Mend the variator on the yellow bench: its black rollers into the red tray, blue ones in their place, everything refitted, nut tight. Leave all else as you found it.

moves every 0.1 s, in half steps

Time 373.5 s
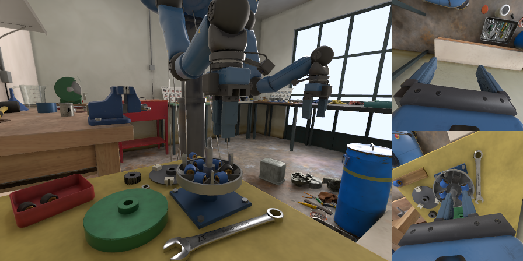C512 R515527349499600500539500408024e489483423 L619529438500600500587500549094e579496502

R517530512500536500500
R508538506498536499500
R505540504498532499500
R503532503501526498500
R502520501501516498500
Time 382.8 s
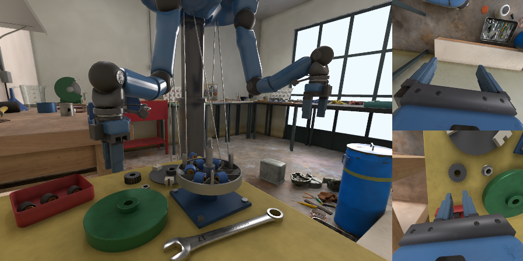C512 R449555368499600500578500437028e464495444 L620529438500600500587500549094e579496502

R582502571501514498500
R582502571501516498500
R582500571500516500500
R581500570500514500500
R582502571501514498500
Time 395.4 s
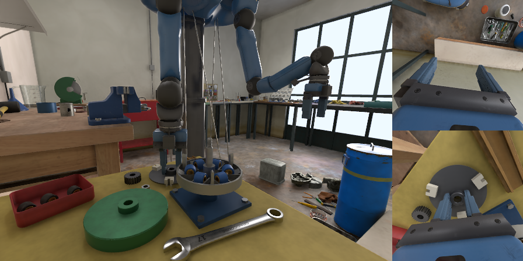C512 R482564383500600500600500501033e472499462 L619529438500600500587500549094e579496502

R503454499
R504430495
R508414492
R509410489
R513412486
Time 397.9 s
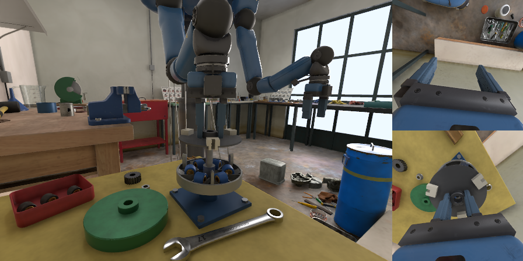C512 R508529350500600500600500501033e485485426 L619529438500600500587500549094e579496502

R499538502
R499538502
R499532502
R500524500
R500518500
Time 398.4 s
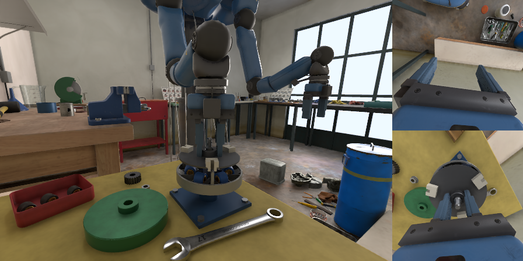C512 R508539350500600500600500501033e485486427 L619529438500600500587500549094e579496502

R499518502
R500518500
R500516500
R500508500
hold
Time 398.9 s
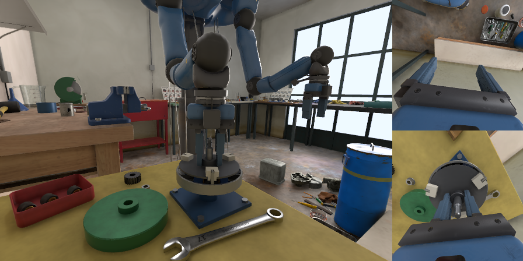C512 R508544350500600500600500501033e485486427 L619529438500600500587500549094e579496502

hold
R500498500
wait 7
R500498500500500500510
R500498500500500500509
hold
hold
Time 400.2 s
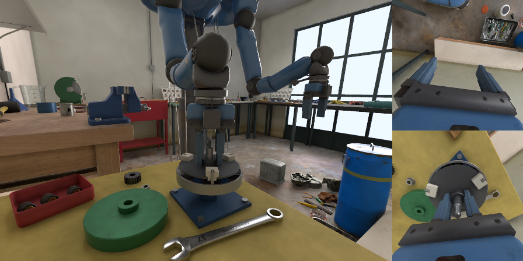C512 R508544350500600500600500501033e485486427 L619529438500600500587500549094e579496502

hold
R499500502
R499498502
R499486502
R500470500
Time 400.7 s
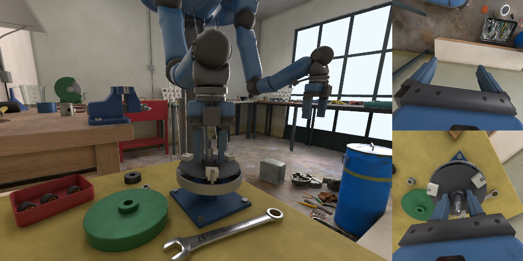C512 R508542351500600500600500501042e485486427 L619529438500600500587500549094e579496502

R500448500
R496434498
R480436491
R458452482502500501507
R430484469
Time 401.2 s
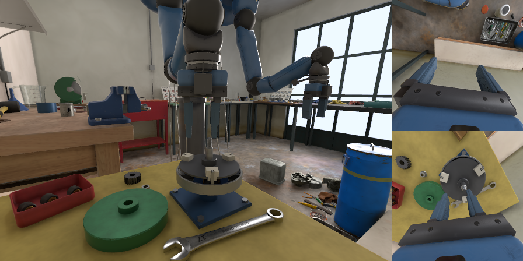C512 R502527348500600500600500501042e483485424 L620529438500600500587500549094e579496502

R412516461
R411542463
R417556466
R425566467
R432572470
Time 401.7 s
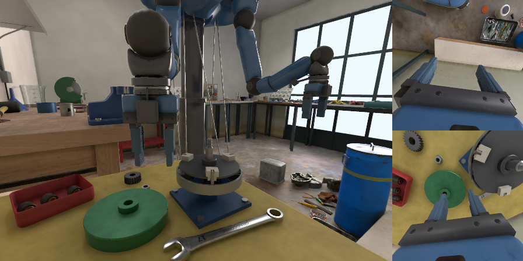C512 R479541338500600501600500501049e475481418 L619529438500600500587500549094e579496502

R440572474
R447564477
R462546483
R478528490
R491512496
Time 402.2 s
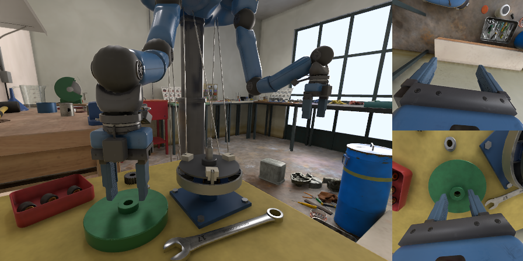C512 R468554333500600501600500501049e469475410 L619529438500600500587500549094e579496502

hold
hold
hold
R502512501
R502526501
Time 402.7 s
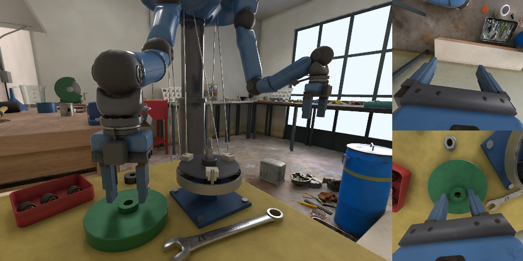C512 R468557333499600500600501501049e469474410 L619529438500600500587500549094e579496502

R500526500
R500518500
hold
R500502500
hold
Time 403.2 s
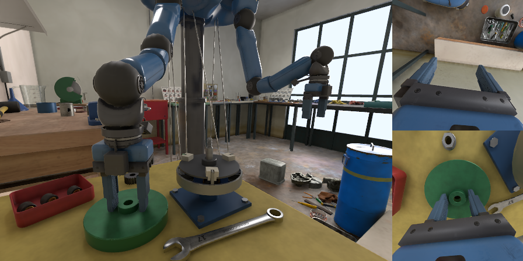C512 R468560333499600500600501501049e469472407 L619529438500600500587500549094e579496502

R500498500500498500460
R500498500500498500460
R500500500500500500460
R500500500500500500460
R499500502500500500490
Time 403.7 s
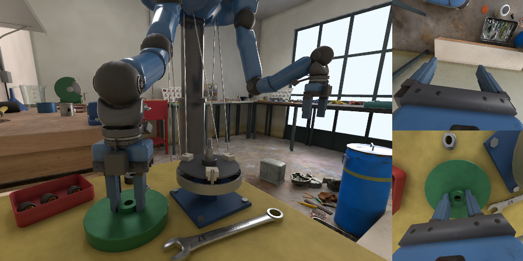C512 R468560333499600500600501502037e469472407 L619529438500600500587500549094e579496502

R499500502500500500490
R500500500500500500490
hold
hold
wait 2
R500492500
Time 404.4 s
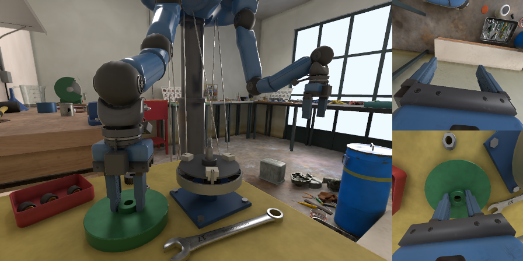C512 R468560333499600500600501502037e469472407 L619529438500600500587500549094e579496502

R500480500
R502458501
R507434505
R511420505
R515416506
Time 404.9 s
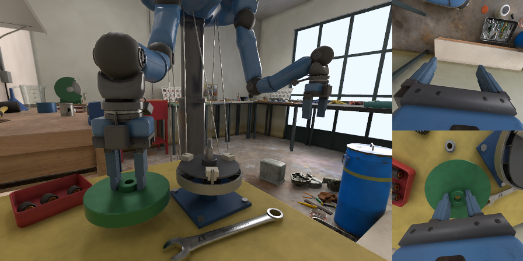C512 R469547333499600500600501502037e470477413 L619529438500600500587500549094e579496502

R518416508
R524420510
R537428516
R549438522
R559446526
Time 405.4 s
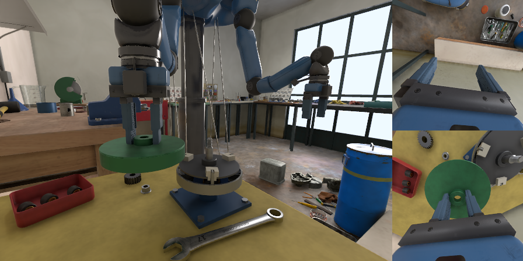C512 R478526337499600500600501502037e474480416 L619529438500600500587500549094e579496502

R565454531
R571470533
R575484533
R577492534498500499500
R575500533496500498500
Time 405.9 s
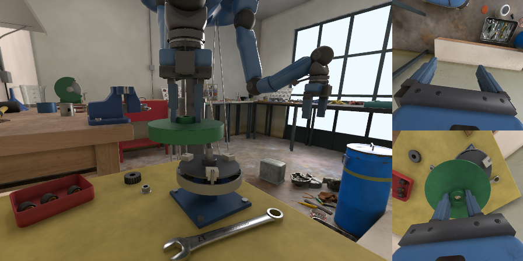C512 R498519346499600499600501502037e482483421 L619529438500600500587500549094e579496502

R562514527501500498500
R548528521
R525534513
R507530505
R500514500500500500500
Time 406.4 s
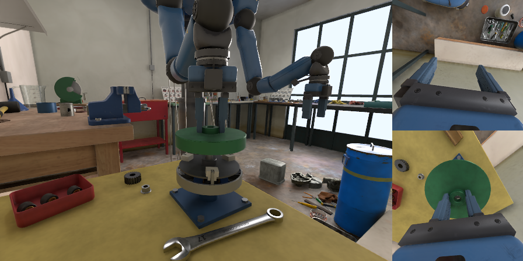C512 R509526351500600500600500502037e485485425 L620529438500600500587500549094e579496502

hold
R500498500
hold
hold
R498498499
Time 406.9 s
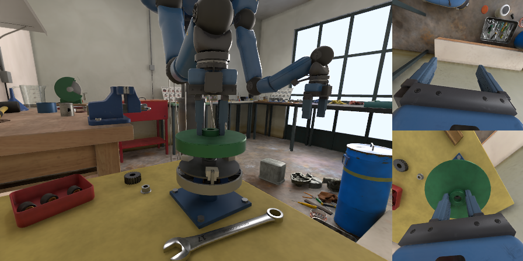C512 R509527351500600500600500502037e485485425 L619529438500600500587500549094e579496502

R498504499
R498520499
R498536499
R499544502
R499544502
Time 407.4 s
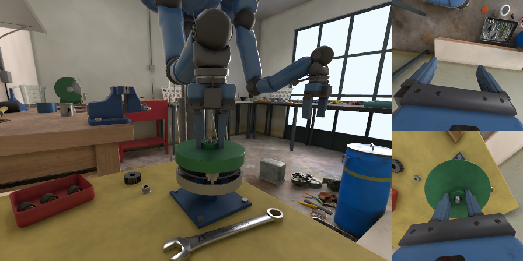C512 R508535350499600500600501502037e485486426 L619529438500600500587500549094e579496502

R500536500
R500524500
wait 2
R500500500500500500510
R500500500500500500509
hold
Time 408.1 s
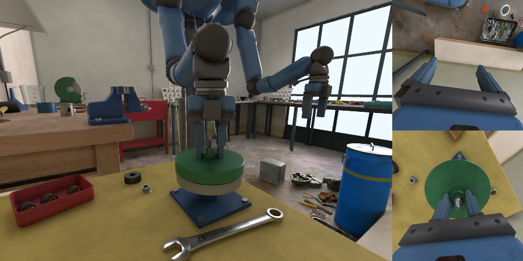C512 R508540350500600500600500502037e485486427 L619529438500600500587500549094e579496502

hold
hold
hold
R499498502
R499488502
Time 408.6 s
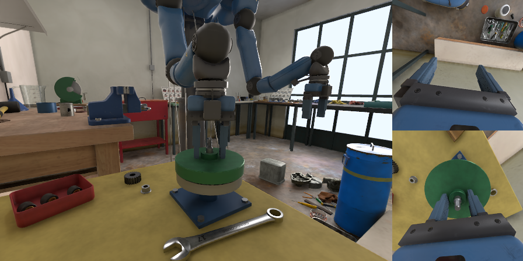C512 R508540351500600500600500502046e485486427 L619529438500600500587500549094e579496502

R500474500
R500452500
R494438504
R465450515
R435474528500500500506
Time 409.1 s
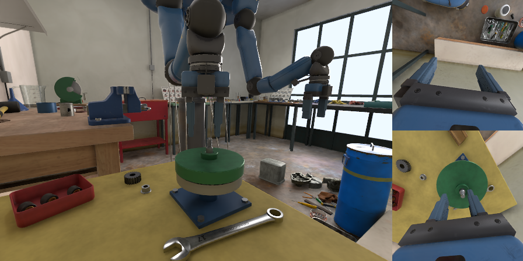C512 R503527353500600499600500502046e484487427 L620529438500600500587500549094e579496502

R419506536
R413530538
R414546537
R419554535
R422558533
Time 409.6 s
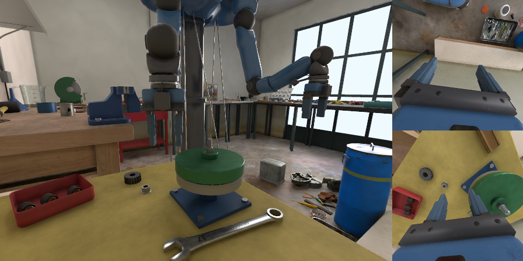C512 R480538363500600500600500502052e474494440 L619529438500600500587500549094e579496502

R425562532
R425564532
R427562531
R433558529
R440552528
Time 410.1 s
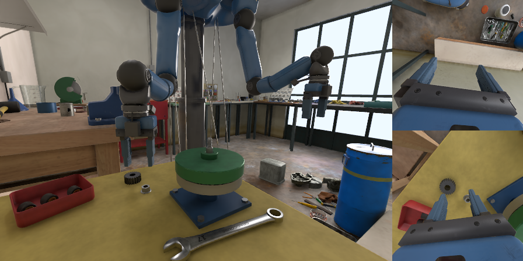C512 R461555371500600500600500502052e468497450 L619529438500600500587500549094e579496502

R456538520
R474522510
R489510504
hold
hold
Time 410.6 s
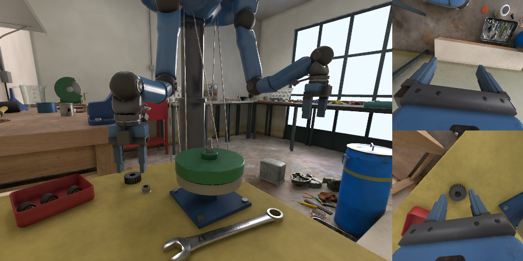C512 R456559373500600500600500502052e467498453 L619529438500600500587500549094e579496502

R500498500
R500500500
R500508500
R500518500
R501524498
R500526500
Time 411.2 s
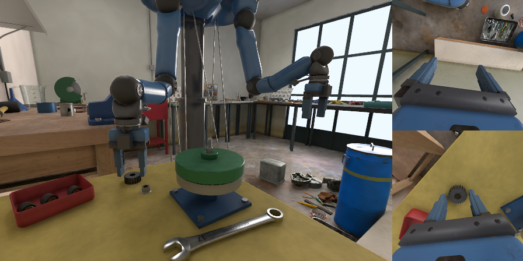C512 R456563373500600500600500502052e467498452 L619529438500600500587500549094e579496502

R500520500
R500514500
R500506500
hold
R500500500500500500460
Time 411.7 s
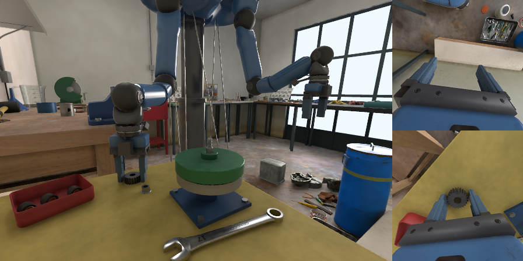C512 R456566373500600500600500502052e467498452 L619529438500600500587500549094e579496502

R500500500500500500460
R500498500500500500460
R500498500500500500460
R500498500500500500490
R500498500500500500490
R500498500500500500490
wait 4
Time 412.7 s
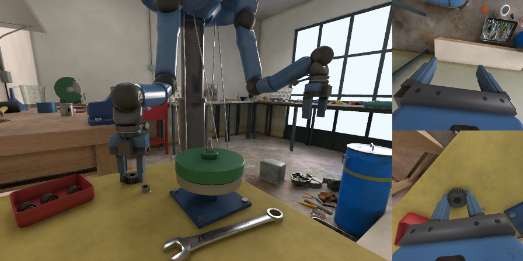C512 R456566373500600500600500502039e467498452 L619529438500600500587500549094e579496502

R499492502
R502480501
R513464495
R527450488
R546440481
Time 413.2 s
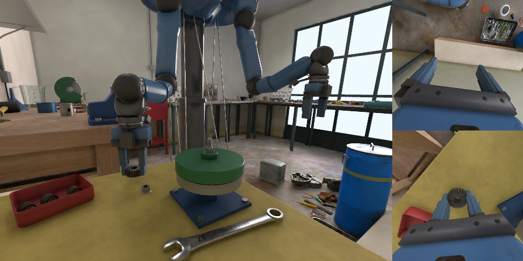C512 R459559372500600500600500502039e468497452 L619529438500600500587500549094e579496502

R561436475
R569436471
R569438471
R570436470
R570438470
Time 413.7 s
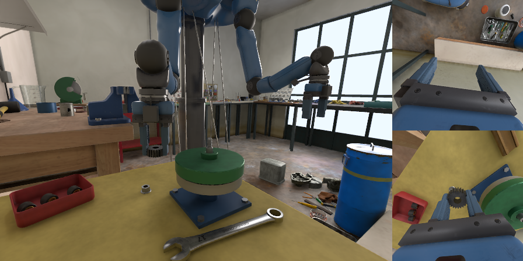C512 R477542364499600500600501502039e472495443 L619529438500600500587500549094e579496502

R570442470
R575446469
R578448467
R578452467
R575468469
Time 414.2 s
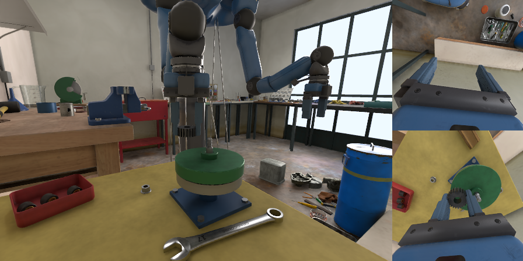C512 R498527355499600500600501502039e480489430 L619529438500600500587500549094e579496502

R567488472
R546502481
R524508491
R508506497
hold
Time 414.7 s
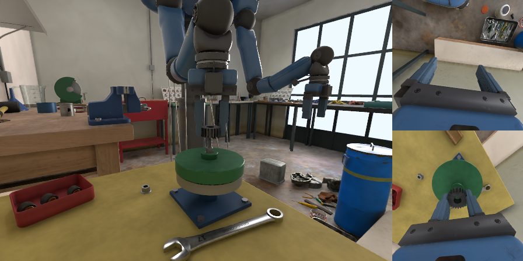C512 R509527351499600500600501502039e485485425 L620529438500600500587500549094e579496502

hold
hold
R498500499
R498506499
R498516499
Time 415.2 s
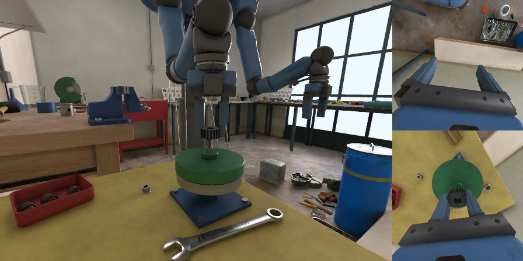C512 R508528350500600500600500502039e485485425 L619529438500600500587500549094e579496502

R499526502
R499532502
R500530500
R499524502
R499516502
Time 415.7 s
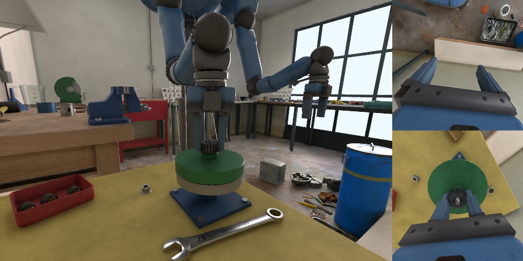C512 R508536350500600500600500502039e485486426 L619529438500600500587500549094e579496502

hold
R500500500
hold
hold
R500500500500500500510
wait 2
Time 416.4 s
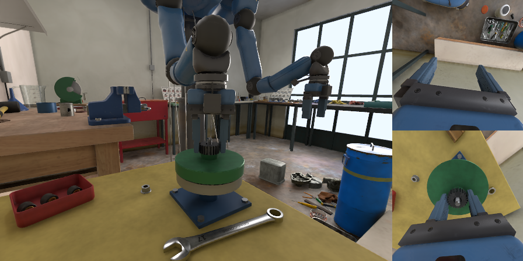C512 R508537350500600500600500502049e485486427 L619529438500600500587500549094e579496502

hold
R500490500
R500472500
R497460501500492500500
R494456504500478500500
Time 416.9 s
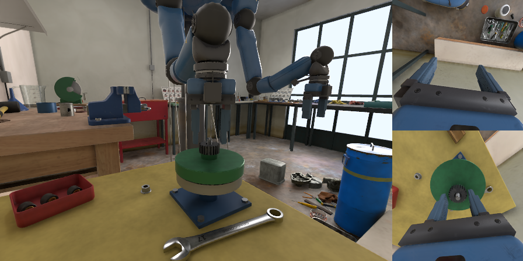C512 R508530350500600500600500506049e485486426 L619529438500600500587500549094e579496502

R482464505502468501500
R464480508502466501500
R451496511500466500480
R449504512500464500500
R449512512500464500500
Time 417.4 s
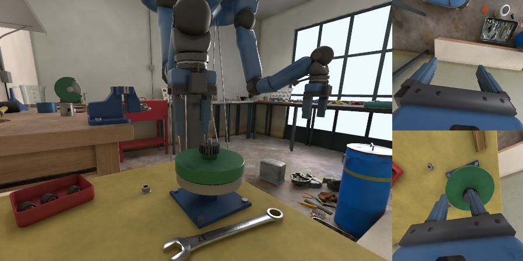C512 R497527353500600500592500539048e481488428 L619529438500600500587500549094e579496502

R451520513500466500500
R453524512500466500500
R454526510500464500500
R454528510500464500500
R456530511499466502500
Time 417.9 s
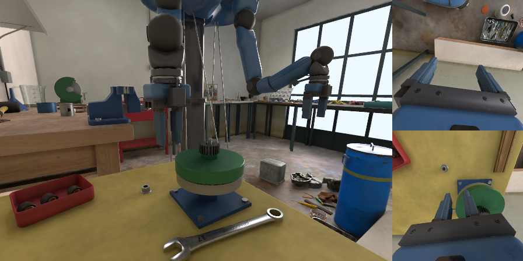C512 R484535356500600500574500567029e475491434 L619529438500600500587500549094e579496502

R458534510499466502500
R461538509502464501500
R466540509500464500500
R468542508500466500500
R470546509500466500500
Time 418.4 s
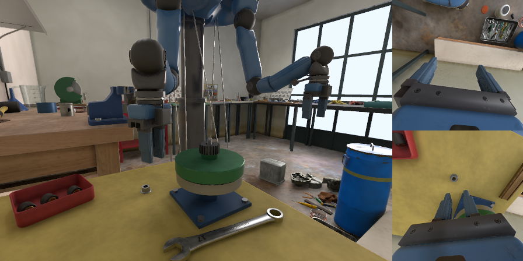C512 R474546358500600500548500588029e472493438 L619529438500600500587500549094e579496502

R471546507500466500500
R475546507499464502500
R481548505499464502500
R488544503500470500500
R493534501500476500500
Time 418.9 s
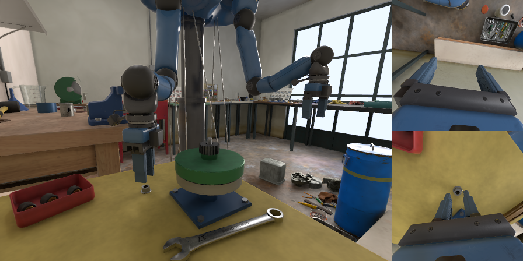C512 R469559360500600500518500598029e470494439 L619529438500600500587500549094e579496502

R497522501500484500500
hold
hold
hold
R503512499
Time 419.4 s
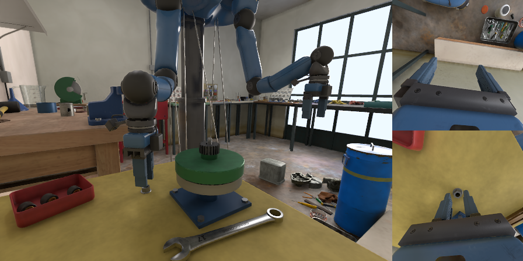C512 R468561360500600500513500599029e470494439 L619529438500600500587500549094e579496502

R503524497
R503524499
R500518500
R500510500
R500502500
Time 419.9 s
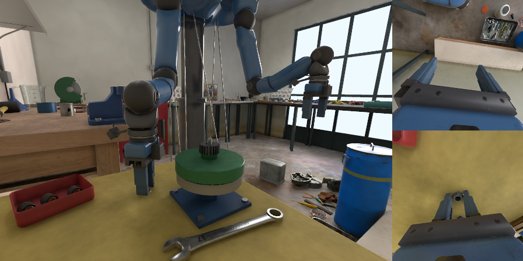C512 R469566360500600500513500599029e470493438 L619529438500600500587500549094e579496502

hold
R500498500498498499471
hold
R500500500500500500500
hold
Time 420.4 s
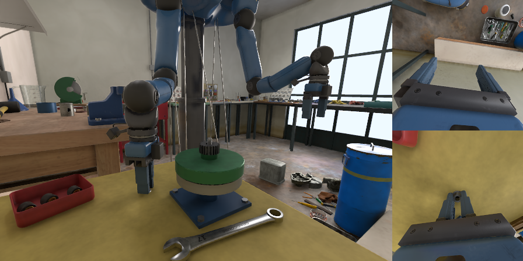C512 R469566360500600500513500599018e470493438 L619529438500600500587500549094e579496502

hold
hold
R500492500
R500482500500498500500
R499470502500484500500
R501460503500470500500
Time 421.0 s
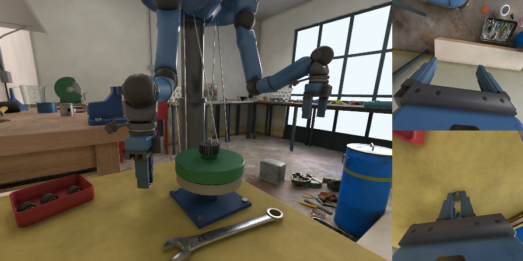C512 R469561360500600500504500600018e470494439 L619529438500600500587500549094e579496502

R502456501500466500500
R505456498502464501500
R514460497502462501500
R522462494500462500500
R527464494500464500500
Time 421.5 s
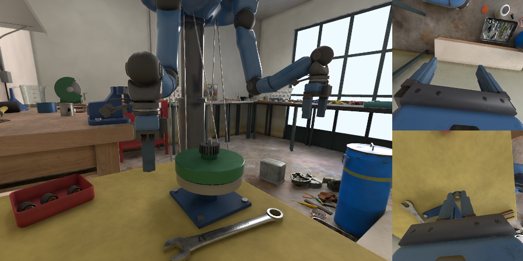C512 R473550359500600500469500595018e471493439 L619529438500600500587500549094e579496502

R527464494500464500500
R528466495500464500500
R529464493500464500500
R527464492500464500500
R529466493501462498500
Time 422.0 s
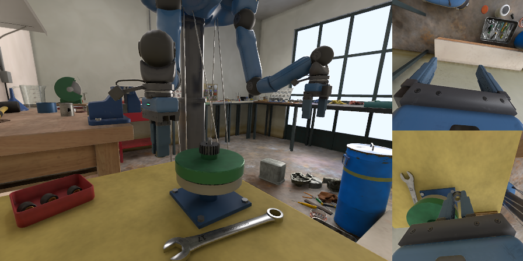C512 R480540357499600500438500579018e473492436 L619529438500600500587500549094e579496502

R531470494503462499500
R534470493500464500500
R536472492500464500500
R538476493500464500500
R536476492500464500500
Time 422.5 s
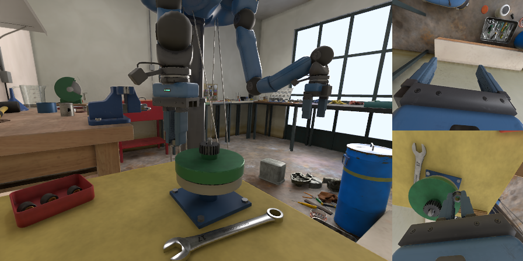C512 R490533355499600500415499552018e477490432 L619529438500600500587500549094e579496502

R537474490500464500500
R536474492500464500500
R538476493501462498500
R538478493501462498500
R539480491500464500500
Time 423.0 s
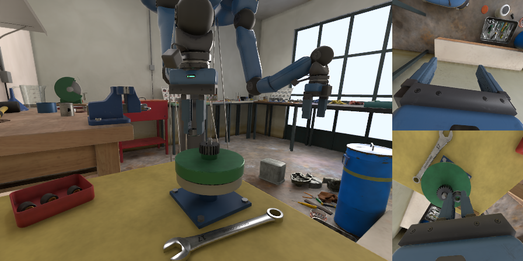C512 R501526352500600500402500519018e481487428 L619529438500600500587500549094e579496502

R541488492500464500500
R541496492500466500500
R529502493500472500500
R515508496500478500500
R505508498498488499500
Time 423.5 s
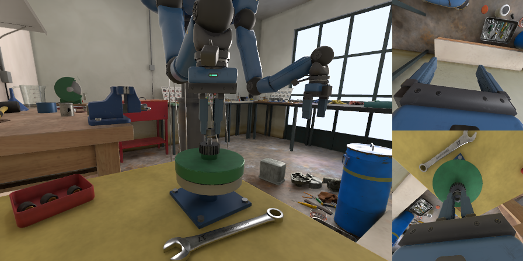C512 R509526350499600500400499492018e485485425 L620529438500600500587500549094e579496502

hold
hold
hold
R499500502
R499504502
R497510501
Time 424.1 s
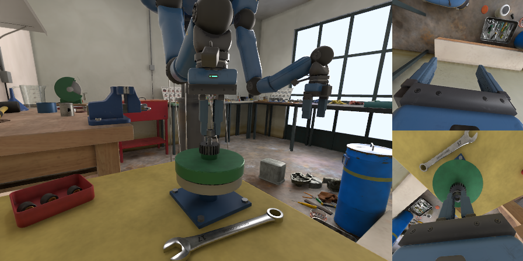C512 R508527351500600500400500492018e485485425 L619529438500600500587500549094e579496502

R497514501
R499514502
R500512500
R500508500
hold
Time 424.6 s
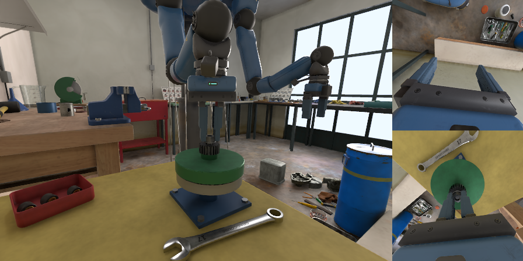C512 R508530351500600500400500492018e485486426 L619529438500600500587500549094e579496502

hold
R500500500500544500500
R500500500500586500500
R500500500500600500500
R500500500500602500500
